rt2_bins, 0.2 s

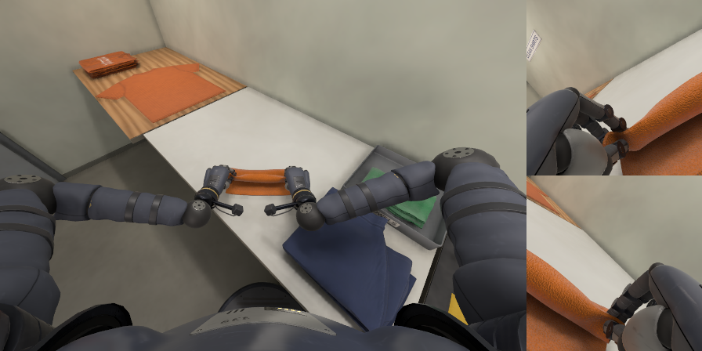R 518 -87 44, 57 8 -82, 82 4 57, 0, tips 14 44 122, 16 60 126, 3 56 125, -12 50 122, -28 52 109. L 524 124 42, 56 -12 -82, -81 10 -57, 0, tips 21 -47 122, 29 -60 127, 4 -53 124, -12 -51 122, -27 -52 110. Base. Head 0 52. Camera 126 0 563, 62 0 -78, 0 -100 0

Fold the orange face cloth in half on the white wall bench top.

0 127 128 124 128 128 128 255 128 128 128 128 128 128 128 128 128 128 128 128 128 128 128 126 128 124 128 128 128 255 128 128 128 128 128 128 128 128 128 128 128 128 128 128 128 128 128 128 128 128
